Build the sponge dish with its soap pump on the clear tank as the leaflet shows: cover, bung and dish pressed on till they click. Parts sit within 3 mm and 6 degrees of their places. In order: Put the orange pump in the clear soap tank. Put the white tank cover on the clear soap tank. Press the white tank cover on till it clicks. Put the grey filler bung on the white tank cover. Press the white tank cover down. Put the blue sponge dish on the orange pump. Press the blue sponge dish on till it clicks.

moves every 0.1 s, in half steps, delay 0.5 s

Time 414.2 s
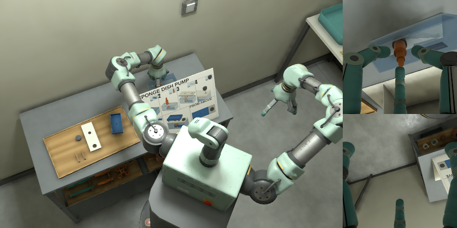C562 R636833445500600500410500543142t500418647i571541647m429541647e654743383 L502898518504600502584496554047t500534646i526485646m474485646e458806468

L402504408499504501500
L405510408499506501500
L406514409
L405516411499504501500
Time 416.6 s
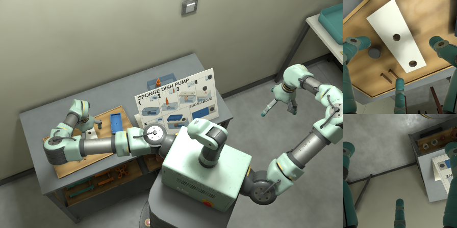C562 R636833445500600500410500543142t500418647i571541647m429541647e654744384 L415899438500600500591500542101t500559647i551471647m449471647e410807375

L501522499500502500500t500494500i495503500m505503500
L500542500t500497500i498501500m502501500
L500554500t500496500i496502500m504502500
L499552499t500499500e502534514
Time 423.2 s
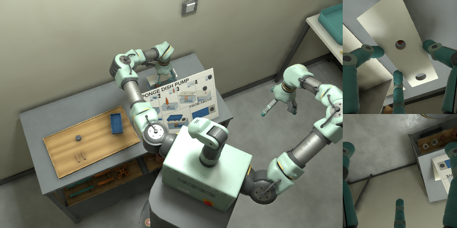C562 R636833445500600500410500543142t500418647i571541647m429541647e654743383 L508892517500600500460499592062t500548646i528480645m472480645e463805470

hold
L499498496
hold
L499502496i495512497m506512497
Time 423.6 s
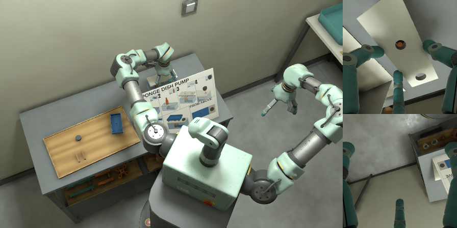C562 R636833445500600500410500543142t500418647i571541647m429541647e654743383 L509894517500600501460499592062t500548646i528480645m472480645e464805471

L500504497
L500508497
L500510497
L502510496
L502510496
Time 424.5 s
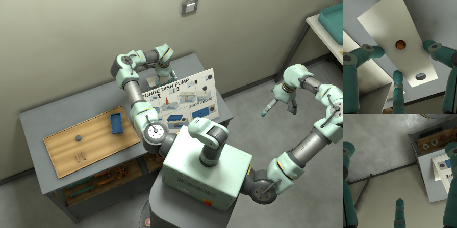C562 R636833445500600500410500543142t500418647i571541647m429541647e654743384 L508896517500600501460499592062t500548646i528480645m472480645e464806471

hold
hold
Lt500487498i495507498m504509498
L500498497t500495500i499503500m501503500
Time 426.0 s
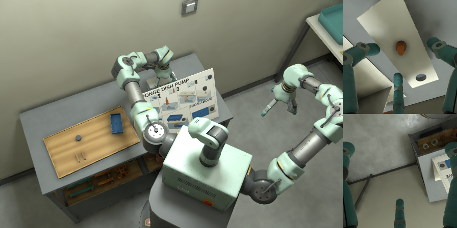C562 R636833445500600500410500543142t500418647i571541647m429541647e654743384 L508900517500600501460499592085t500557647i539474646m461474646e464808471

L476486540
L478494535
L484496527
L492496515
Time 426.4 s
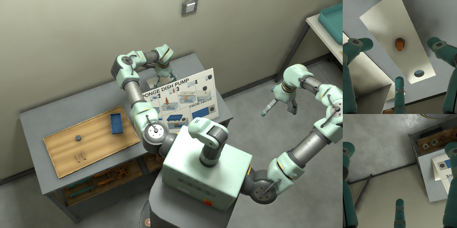C562 R636833445500600500410500543142t500418647i571541647m429541647e654743384 L508897518500600501460499592094t500555647i547472646m453472647e464807471

L497496505500500500500
hold
hold
hold
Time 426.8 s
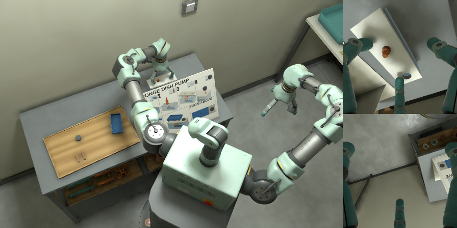C562 R636833445500600500410500543142t500418647i571541647m429541647e654743384 L504895525500600500460500592094t500555647i547472646m452472646e466806471

L499504496
L497510497
L499516496
L500516497
L502516496
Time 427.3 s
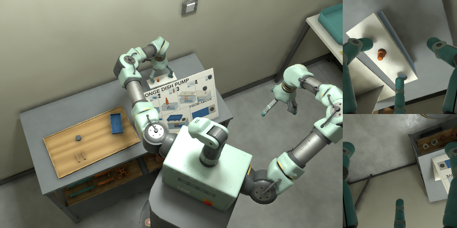C562 R636833445500600500410500543142t500418647i571541647m429541647e654743383 L503894526500600500460500592094t500555647i547472646m452472646e467807472

L500518497
L500524497i500501501
L499528496m499501501
L499528496
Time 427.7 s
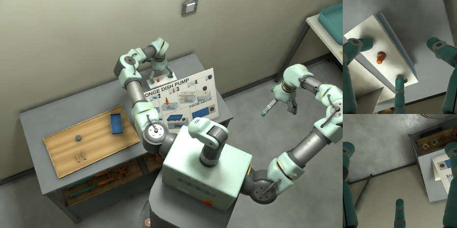C562 R636833445500600500410500543142t500418647i571541647m429541647e654743383 L503897526500600500460500592094t500555647i547472646m452472646e467808472

hold
Li498500502m497500502
L495526497i497500502
Lm496500502
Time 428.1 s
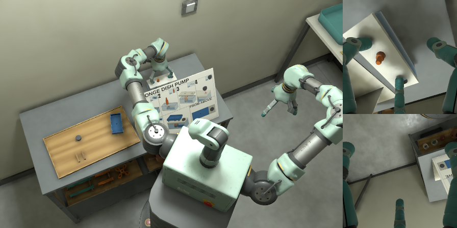C562 R636833444500600500410500543142t500418647i571541647m429541647e654743384 L503897526501600500460500592094t500555647i549472646m454472646e468809472

L495524497
L495516497i496500503m495500502
L496504496
L496488496i496500502m494500501
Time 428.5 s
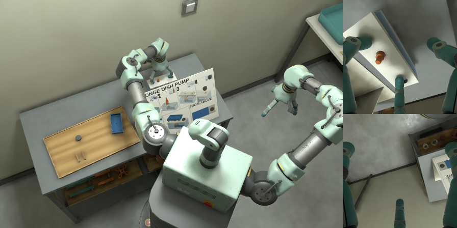C562 R636833444500600500410500543142t500418647i571541647m429541647e654743384 L503897526501600499460501592094t500555647i549473646m455473646e469810472

L495472494
L481448482503504500500
L461430462503506500500t500496500i499501499m501499499
L433436436503510500500t500488500i493505499m509503499
L416458420500512500500i492506499m509503499
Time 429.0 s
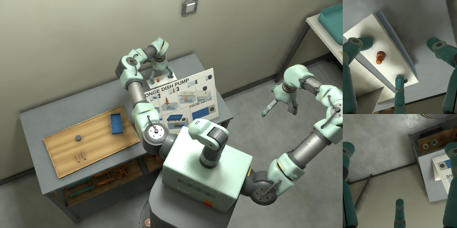C562 R636833445500600500410500543142t500418647i571541647m429541647e654743384 L503897526500600499460501592093t500555647i548473648m453473647e469809472

L404482409500514500500t500489500i491506499m510505500
L402498410499514501500t500489500i490506499m511506500
L402506410499514501500t500495500i495503500m510506500
L403510412499516501500t500495500i496503500m510505500
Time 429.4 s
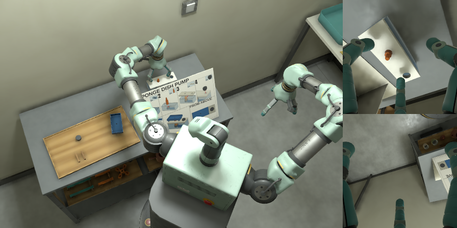C562 R636833445500600500410500543142t500418647i571541647m429541647e654743383 L499889523500600500463500593092t500553647i545473648m450473647e462804470

L401512409499516499500t500497500i497502500m505502500
L401514409500516500500t500498500i498501500m501501500
L401514409500514500500t500495498i493504498m505503498
L402516410499514501500t500499500i499501500m502501500
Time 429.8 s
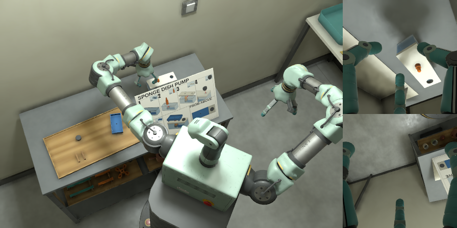C562 R636833445500600500410500543142t500418647i571541647m429541647e654743383 L482886508500600501471499596064t500538647i534480647m463479647e443801458

L402518410499514501500e445516396
L403518412499514501500t500502501i502499501e450520392
L403518412500514500500
L403518412500514500500
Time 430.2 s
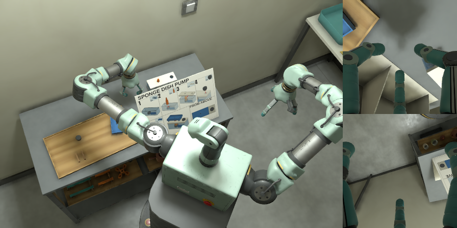C562 R636833445500600500410500543142t500418647i571541647m429541647e654743384 L465889492500600501480499598055t500534647i531482647m469482647e427803441

L402518410500516500500
L402516410500516500500e478502397
L402516410500514500500e484500400
L402514410500514500500e489498403
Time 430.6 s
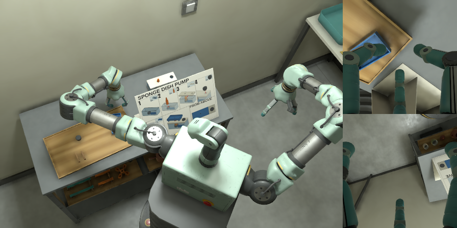C562 R636833445500600500410500543142t500418647i571541647m429541647e654743384 L447892477500600501488499599052t500534647i529483647m471483647e416806422

L402514410499514501500e494492415
L401512412499514501500e498492419
L407510416500514500500
L416508423500512500500
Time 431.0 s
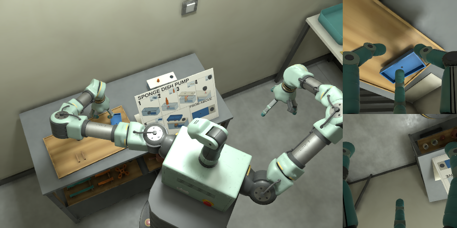C562 R636833445500600500410500543142t500418647i571541647m429541647e654743384 L430896461500600500498500600052t500534647i529483647m471483647e410807402

L436504439501510501500
L457500458501506501500
L477498477
L492498491500502500500
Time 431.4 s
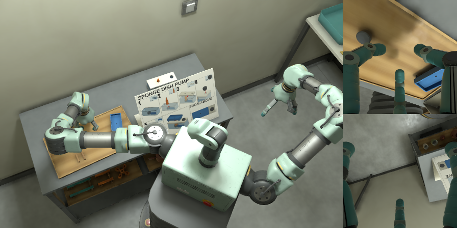C562 R636833445500600500410500543142t500418647i571541647m429541647e654743384 L413899446500600500506500600052t500534647i529483647m471483647e409806386

hold
L501498499
hold
L500498497t500496500i496502500m504502500
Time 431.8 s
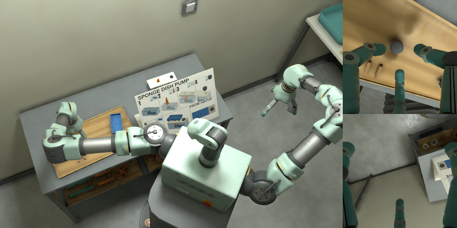C562 R636833445500600500410500543142t500418647i571541647m429541647e654743384 L402900436500600501512499599052t500534647i529483647m471483647e409805376

L500506497t500495500i495502500m504503500
L500516497t500495500i495502500m504503500e499516508
L501530499t500496499i495503499m505503499e501526507
L501540499t500488496i485509494m515509494
L503540497t500498499i498502499m502501499
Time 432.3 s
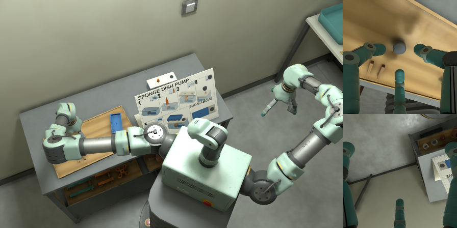C562 R636833445500600500410500543142t500418647i571541647m429541647e654743384 L401900436500600500513500599052t500534647i529483647m471483647e410804376

L502532496t500489496i487508494m513507494
L500516497t500502502i504497503m496498503
L500504497t500496499i494503498m506503498
Lt500501501i499500501m501500501
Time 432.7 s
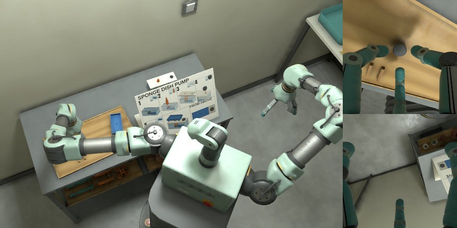C562 R636833445500600500410500543142t500418647i571541647m429541647e654744384 L401903436500600500513500599041t500528646i524486647m475486647e410807376

Lt500498500i496502499m504502499
hold
Li496502499
Lt500497499i495503498m505503498
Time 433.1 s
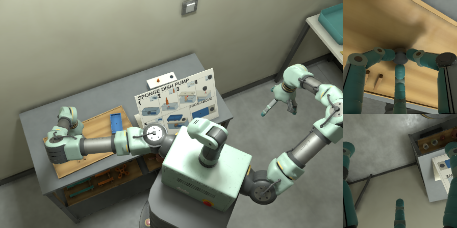C562 R636833445500600500410500543142t500418647i571541647m429541647e654743384 L401909436500600500513500599022t500520644i516491643m484491643e410810378

Lt500496499i494504498m506504498
Lt500495498i493504497m507504497
hold
hold
Lt500496498
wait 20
L501488499
L507472502500502500500
L523444514500506500500t500497499i495503498m506502498
L544426528500512500500t500500501i499500501m501500501e496464511
L568420547500520500500t500500501i500500501m500500501e496464525
L583428558500524500500t500503503i504497504m495498504e496474544
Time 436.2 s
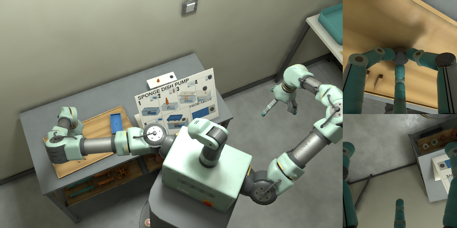C562 R636833445500600500410500543142t500418647i571541647m429541647e654743384 L401909436500600500513500599022t500520645i516491644m484491644e410810378

L565454547500520500500t500500502i501499503m498500503
Lt500498502m500500503
Lt500496501i497502501m503502501
Lt500495500i496502500m504502500
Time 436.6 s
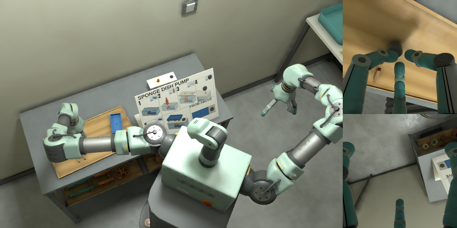C562 R636833445500600500410500543142t500418647i571541647m429541647e654743384 L404902438500600500516500599013t500518644i511494643m489493643e409806378

Lt500494500i496503500m505503500
L502496496t500494500i495503500m505503500
Lt500494500i496503500m505503500
Lt500494500i495503500m505503500
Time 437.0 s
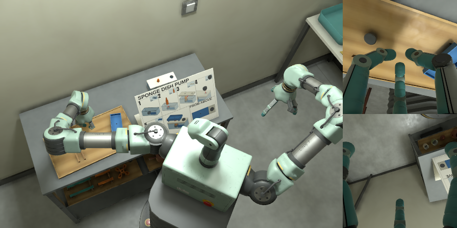C562 R636833445500600500410500543142t500418647i571541647m429541647e654743384 L415893446499600500527500596017t500518647i513492646m486492647e409802383

Lt500495499i496502499m504502499
Lt500488493i485508490m515509490
L495500494500502500500t500494495i490505492m510506492
L489504488500504500500t500510499i506497498m494497498
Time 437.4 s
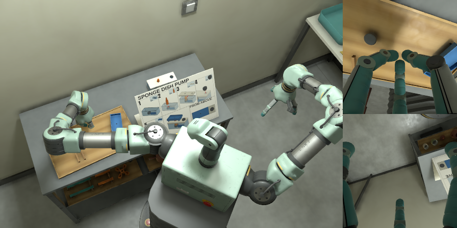C562 R636833445500600500410500543142t500418647i571541647m429541647e654743384 L415893446500600500527500596004t500510647i508495647m492495647e409802383

L474512477500510500500t500523500i520488500m480488500
L460520466500518500500t500525501i523486501m477486501
L446526457500522500500
L443528454500524500500e503506473
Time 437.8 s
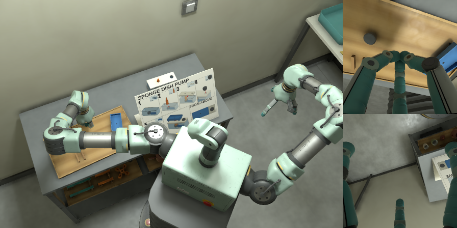C562 R636833445500600500410500543142t500418647i571541647m429541647e654743384 L415893446500600500527500596000t500507647i506496647m494496647e409802383

L451524460500520500500
L466516471500516500500
L481508482
L492502491501504501500
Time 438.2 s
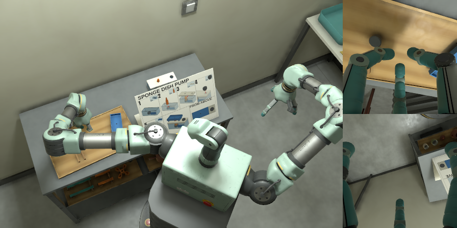C562 R636833445500600500410500543142t500418647i571541647m429541647e654743384 L411895443500600500532500595033t500527647i520488646m480488646e409802382

hold
hold
hold
L501506499t500495500i496503500m505503500
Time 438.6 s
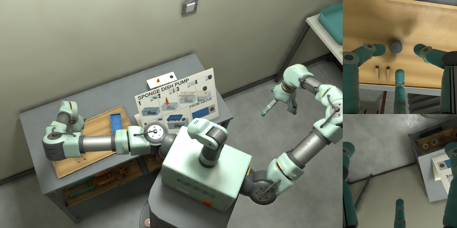C562 R636833445500600500410500543142t500418647i571541647m429541647e654743384 L402900437500600500544500590052t500534647i529483646m471483647e409803378

L501516499
L501532499t500495500
L500540497t500495500i496502500m505503500
L500540497t500495500i496502500m505503500
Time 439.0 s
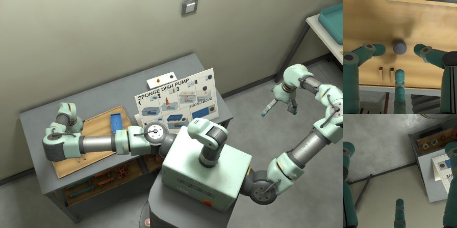C562 R636833445500600500410500543142t500418647i571541647m429541647e654743384 L401901436500600500546500589052t500534647i530483646m470483647e409803377

L501530499i496502500
L500516497t500496499i496502499m505503498
Lt500489496i487507495m513508494
Lt500501500i499501500m499500500
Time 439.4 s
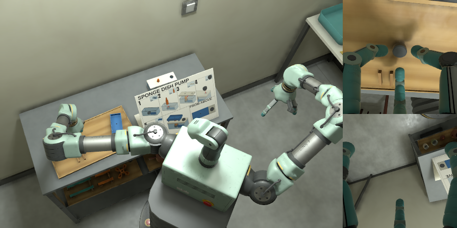C562 R636833445500600500410500543142t500418647i571541647m429541647e654743384 L401904436500600500546500589042t500528647i526485646m475486647e409804378

Lt500502501i502499501m497498502
Lt500494498i492505497m508504497
Lt500483493i481511490m520511489
Lt500479490i475514485m525514484
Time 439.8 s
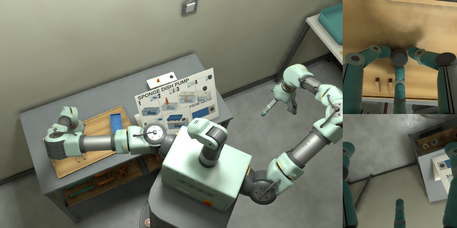C562 R636833445500600500410500543142t500418647i571541647m429541647e654743384 L401910436500600500546500589030t500523646i521488646m481489646e409807380

Lt500479489i475514484m524514484
Lt500478488i473516482m526515482
Lt500476485i471518478m529517478
Lt500474484i469519476m531518476
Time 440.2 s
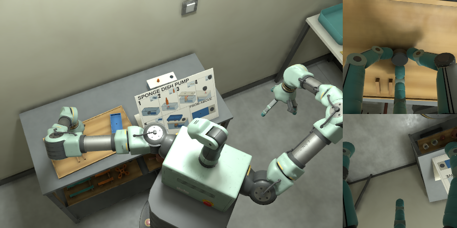C562 R636833445500600500410500543142t500418647i571541647m429541647e654743384 L401910436500600500546500589023t500520645i517490645m484491645e409808380

Li469519475m532518475
Lt500474484
hold
Li468520475
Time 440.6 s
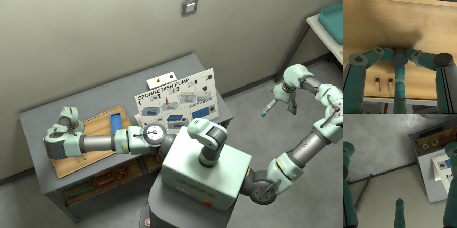C562 R636833445500600500410500543142t500418647i571541647m429541647e654743384 L401910436500600500546500589021t500519645i516490645m485491645e409808380

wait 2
L503484500e500500494
L508468503
L523442514500504500500
L544426528500508500500
L568422547501512499500
L586430561501514499500e499476541
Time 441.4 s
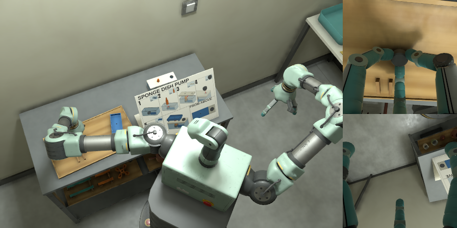C562 R636833445500600500410500543142t500418647i571541647m429541647e654743384 L401910436500600500546500589021t500518645i516490645m485491644e409808380

L596442570500516500500e500488561
L602452576500516500500e501496574
L604462576500518500500e503502585
L606466577501518499500e509506591
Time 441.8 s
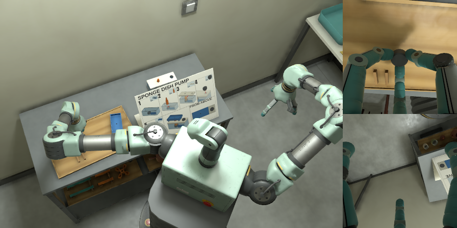C562 R636833445500600500410500543142t500418647i571541647m429541647e654743384 L406900439499600500548500588021t500518645i516490645m485491644e409804380

L607472576500518500500e512508601
L609476578500518500500e519510609
L609480578500518500500
L609482578501518499500
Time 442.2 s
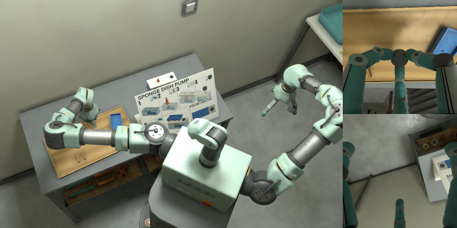C562 R636833445500600500410500543142t500418647i571541647m429541647e654744384 L422891452500600501556500583021t500518645i516490645m485491644e409800388

L609486578501518499500
L609488578501518499500
L609490578501518499500
L609490578501518499500
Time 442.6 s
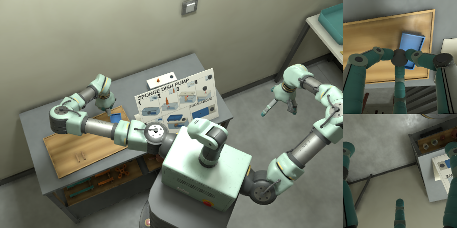C562 R636833445500600500410500543142t500418647i571541647m429541647e654743384 L441886466500600500565500576021t500518645i516490645m485491644e411801405

L609492578501518499500i469521474
L609494578500518500500
L609496578500518500500e590508605
L609498578501518501500e595502598
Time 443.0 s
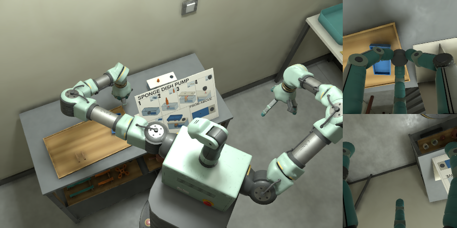C562 R636833445500600500410500543142t500418647i571541647m429541647e654743384 L460884480500600501573499568021t500518645i516490645m485491644e417803425

L607500579503518500500
L609500578503518500500
L609502578501518499500
L609504578501518499500
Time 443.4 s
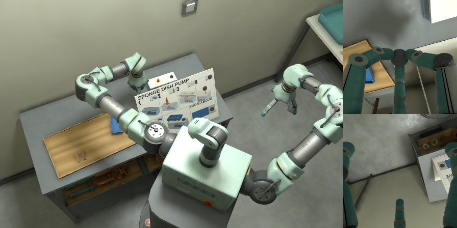C562 R636833445500600500410500543142t500418647i571541647m429541647e654743384 L479884495501600501580499560021t500518645i517490645m485491644e429805444

L602508573503516500500
L594508567503516500500
L572504548503512500500
L550502533501508499500
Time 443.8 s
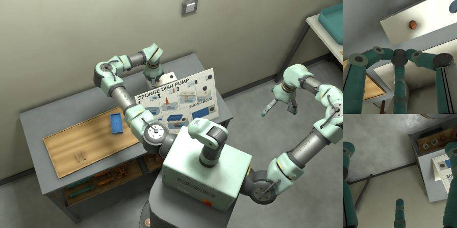C562 R636833445500600500410500543142t500418647i571541647m429541647e654744383 L498884509501600501586499550021t500518645i517490645m485491644e446806460

L523498514
L510498505
hold
Li468520474m531518476
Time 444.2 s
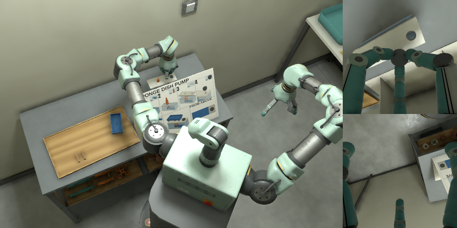C562 R636833445500600500410500543142t500418647i571541647m429541647e654743383 L516886523501600501591499541021t500518645i517490645m485491644e466808471

hold
hold
L502506496
L500516494501500501500
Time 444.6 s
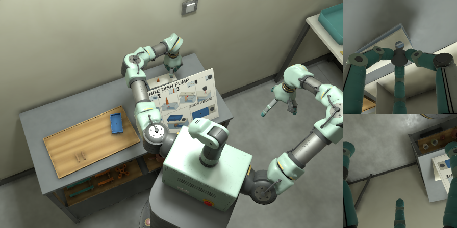C562 R636833445500600500410500543142t500418647i571541647m429541647e654743383 L520887526501600501592498539021t500518645i517490645m485491644e473809474

L500534494
L500542494
L502542496
L500532497
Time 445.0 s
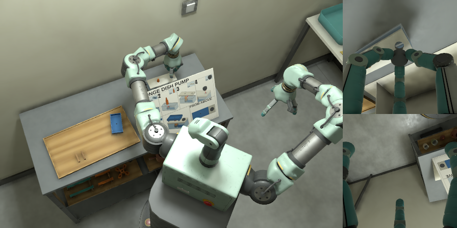C562 R636833445500600500410500543142t500418647i571541647m429541647e654743383 L520887526501600502592498539021t500518645i517490645m485491644e474809474

L500522497
L500518497
L500520497
L500522497
